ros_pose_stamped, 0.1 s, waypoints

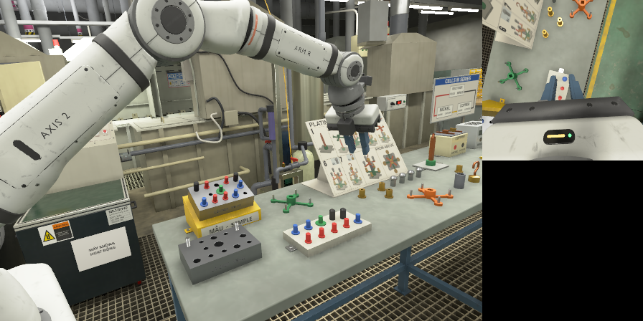R 820 -211 236, 47 1 -88, 1 -100 0, 24. Base. Camera 139 -493 415, 66 71 -26, 71 -70 -9
pose: {position: {x: 0.8202, y: -0.2107, z: 0.2360}, orientation: {x: -0.970, y: -0.005, z: -0.244, w: 0.002}}
gripper: {position: 0.0240}
base: {forward: 0.0000, left: 0.0000, turn_left: 0.000}

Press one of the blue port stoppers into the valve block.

pose: {position: {x: 0.8198, y: -0.2103, z: 0.2196}, orientation: {x: -0.969, y: -0.006, z: -0.246, w: 0.002}}
base: {forward: 0.0006, left: 0.0000, turn_left: 0.000}
